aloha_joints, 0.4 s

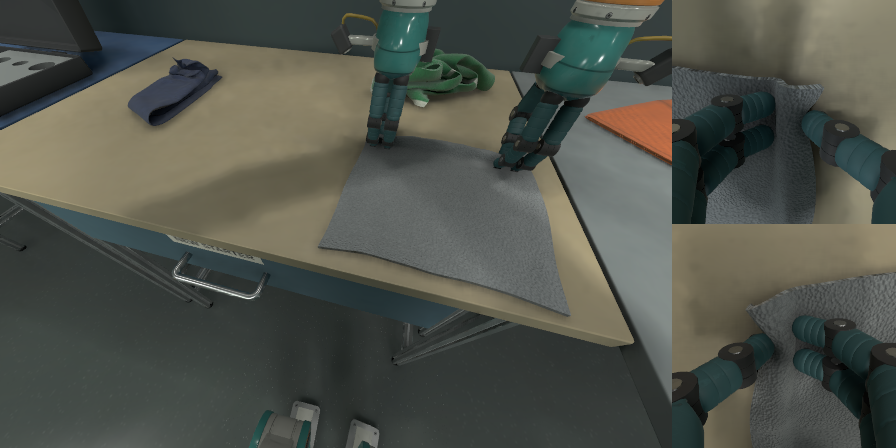R joints 74 42 -69 79 80 -84 -127, 508 -155 169, -6 0 -100, -100 3 6, 11, tips 0 -15 146, 12 13 146, -12 13 147. L joints 79 23 -67 65 -105 87 55, 514 31 168, -6 0 -100, 100 -2 -6, 16, tips 0 20 145, 12 -13 146, -12 -13 146. Torso joints 478. Base. Head 15 54. Camera 178 19 374, 57 15 -81, 26 -97 0
[1.373, 0.403, -1.173, 1.129, -1.827, 1.513, 0.952, 0.13, 0.000, 0.020, 0.145, 0.012, -0.013, 0.146, -0.012, -0.013, 0.146, 1.297, 0.734, -1.205, 1.375, 1.391, -1.466, -2.222, 0.09, 0.000, -0.015, 0.146, 0.012, 0.013, 0.146, -0.012, 0.013, 0.147, 0.478, 0.000, 0.000, 0.000, 0.261, 0.941]

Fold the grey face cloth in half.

[1.362, 0.412, -1.178, 1.161, -1.827, 1.516, 0.973, 0.00, 0.000, 0.014, 0.145, 0.012, -0.006, 0.146, -0.012, -0.006, 0.147, 1.293, 0.747, -1.203, 1.407, 1.387, -1.468, -2.204, 0.00, 0.000, -0.014, 0.145, 0.012, 0.006, 0.147, -0.012, 0.006, 0.147, 0.477, 0.000, 0.000, 0.000, 0.261, 0.940]
